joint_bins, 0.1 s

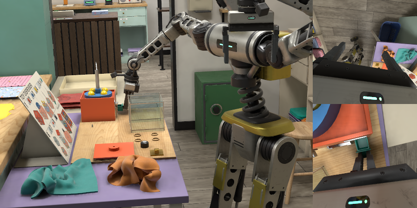R joints 69 107 -109 86 -78 38 -1, 221 -652 41, 21 -10 -97, -44 -90 -1, 11. L joints 169 67 -140 93 -63 114 -103, 340 420 444, 0 0 -100, 84 -54 0, 110. Torso joints 477. Base. Camera 1163 1461 697, -45 -85 -27, -88 47 -4

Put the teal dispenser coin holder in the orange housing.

128 126 128 126 129 129 128 0 128 128 128 128 128 128 128 255 128 128 128 128
